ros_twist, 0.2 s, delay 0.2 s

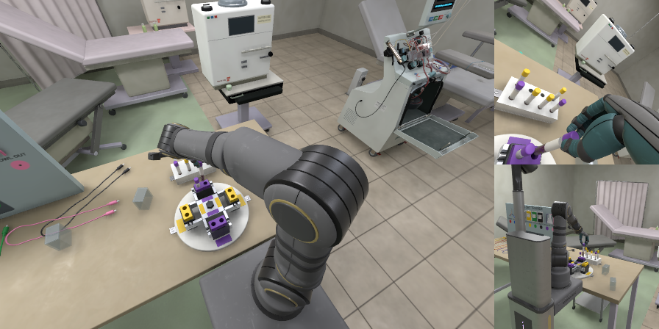R 452 65 200, 0 0 -100, 84 -54 0, 8, tips 13 29 104, 17 50 105, 3 50 106. Base. Camera 9 123 672, 58 -30 -75, -46 -89 0

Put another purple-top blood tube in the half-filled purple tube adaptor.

twist: {linear: {x: 0.002, y: 0.000, z: -0.011}, angular: {x: -0.05, y: 0.00, z: 0.00}}
gripper: {position: 0.000}
thumb: {thumb_x: 0.000, thumb_y: 0.000, thumb_z: 0.000}
index: {index_x: 0.000, index_y: 0.000, index_z: 0.000}
middle: {middle_x: 0.000, middle_y: 0.000, middle_z: 0.000}
cmd_vel: {linear: {x: 0.000, y: 0.000}, angular: {z: 0.00}}
